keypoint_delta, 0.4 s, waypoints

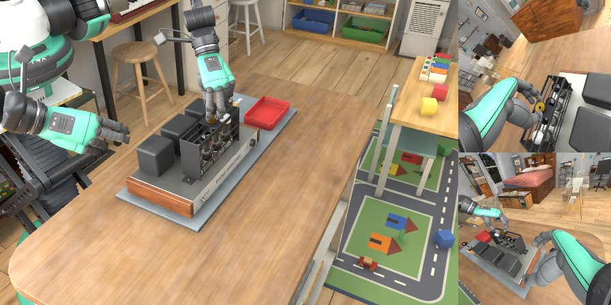R -253 477 705, 23 70 67, 94 0 -33, 69, tips 15 5 124, 24 89 126, 6 89 125, -10 40 66, -22 39 59. L -46 537 878, 0 100 0, -37 0 93, 21, tips 14 -28 124, 27 -62 125, 5 -65 125, -10 -43 56, -22 -42 51. Base. Camera 738, 0 60 80, 100 0 0

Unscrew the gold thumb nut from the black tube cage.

R500500500t500500500i500500500m500500500r500500501l500500500 L500495500496500513506500487t501506500i497491500m501493501r500503508l501503507 B500500500
